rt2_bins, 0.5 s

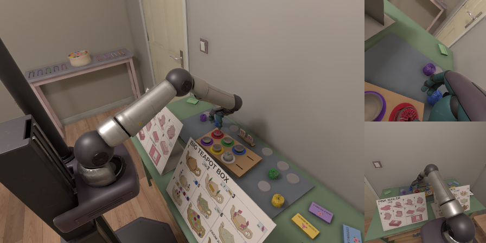R 674 163 92, -1 0 -100, 9 100 0, 54, tips 15 13 124, 24 82 126, 6 82 125, -10 40 65, -21 38 58. Base. Camera 113 -509 816, 36 70 -62, 86 -50 -7

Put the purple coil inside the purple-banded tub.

0 142 217 123 127 126 101 110 128 128 128 128 128 128 128 128 128 128 128 128 128 129 128 128 128 128
